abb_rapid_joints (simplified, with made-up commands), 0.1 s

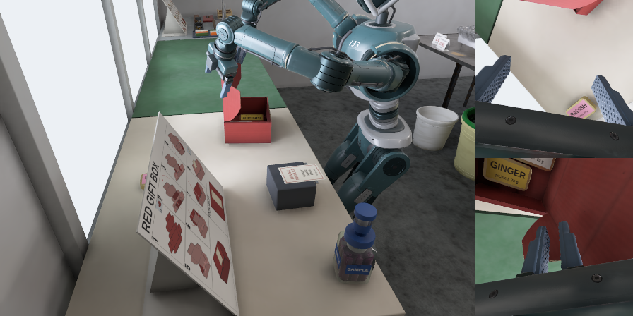R joints 135 16 -127 86 -56 66 107, 530 -76 271, 27 4 -96, 77 59 23, 14. L joints 110 46 -94 77 -67 75 67, 584 214 290, 29 -41 -87, -50 71 -50, 100. Torso joints 408. Base. Camera 437 1251 678, 7 -83 -55, -100 -7 -2
T_ROB_R: MoveAbsJ [134.7,16.2,-127.2,86.0,-56.0,65.7,106.6], v10, fine, tool0;
T_ROB_R: g_MoveTo 13.9;
T_ROB_L: MoveAbsJ [110.2,45.8,-94.5,77.2,-66.7,75.2,67.3], v10, fine, tool0;
T_ROB_L: g_MoveTo 100.2;
Set_torso [407.7];
Set_base [0.0,0.0,0.0];

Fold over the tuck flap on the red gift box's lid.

T_ROB_R: MoveAbsJ [134.4,12.8,-127.9,82.6,-53.5,66.5,115.4], v150, fine, tool0;
T_ROB_L: MoveAbsJ [110.1,45.8,-94.5,77.2,-66.9,75.1,67.1], v10, fine, tool0;
Set_base [-0.1,0.1,0.0];
